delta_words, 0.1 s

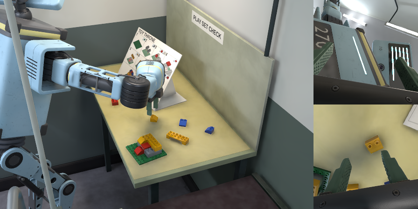R -17 913 1380, -1 100 -1, 43 1 90, 54. L -525 747 1593, 58 -57 -58, 12 -65 75, 110. Base. Camera 987, 0 54 84, 100 0 0

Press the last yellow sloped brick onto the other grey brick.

R right 4 down 9 away 14 tipaway 1 ccw 10 L right 0 B500500500
